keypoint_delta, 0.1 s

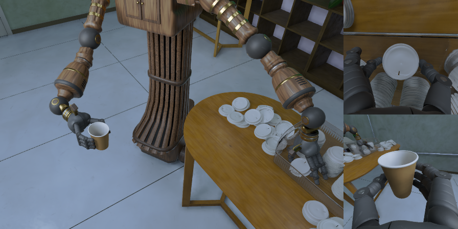R -273 749 670, 79 14 -60, -60 -1 -80, 56, tips 0 -39 145, 23 37 147, 0 35 147, -23 34 147. L 525 868 624, 10 98 -18, -47 21 86, 80, tips 0 50 145, 23 -88 140, 0 -47 147, -23 -89 140. Camera 898, 0 69 73, 100 -1 0

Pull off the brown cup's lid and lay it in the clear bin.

R500500500497500497503500504t500503500i500499500m500499500r500499500 L500501500498501505503499497t500502500i500500500m500498500r500502500
